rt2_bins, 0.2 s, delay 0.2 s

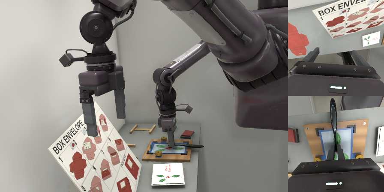R 440 -260 34, -5 -2 -100, -24 97 0, 8. L 383 269 311, -1 0 -100, 0 -100 0, 110. Base. Camera 24 788 511, 44 -87 -23, -90 -43 -8

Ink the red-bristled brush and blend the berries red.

0 132 131 128 128 128 128 255 128 128 128 128 128 128 0 128 128 128
